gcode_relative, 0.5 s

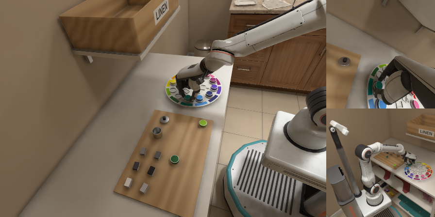R 573 96 840, 1 1 -100, 99 -17 1, 14, tips 22 42 177, 22 90 178, 10 64 89, -14 61 79, -31 59 72. Camera 283 663 1438, 43 -54 -72, -85 -52 -11

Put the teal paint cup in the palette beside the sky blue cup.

G91 G1 X0.7 Y0.0 Z-1.0 A0.0 B0.0 C0.0 S11.0
M100 (thumb) -0.4 -8.7 1.6
M100 (index) -1.2 7.7 1.6
